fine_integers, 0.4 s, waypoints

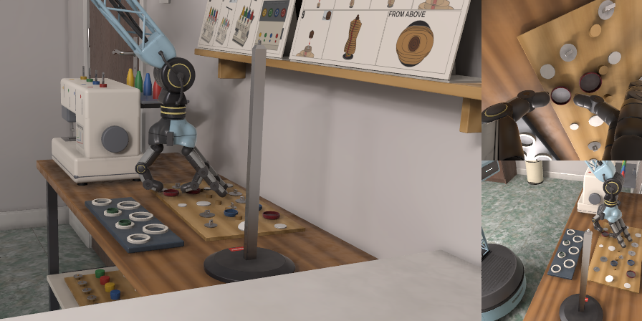R 827 187 20, 0 0 -100, 95 -31 0, 40, tips 0 -32 158, 30 122 160, 0 30 160, -30 122 160. Camera 507 -1286 418, 31 93 -21, 95 -31 4
82705,18710,2022,-25451,-18392,13,3956,0,-3243,15806,3034,12171,15967,0,3043,15980,-3034,12170,15968

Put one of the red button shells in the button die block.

82702,18704,2032,-25454,-18394,8,2820,0,-2630,15803,3034,12471,15667,0,2427,15978,-3034,12470,15668
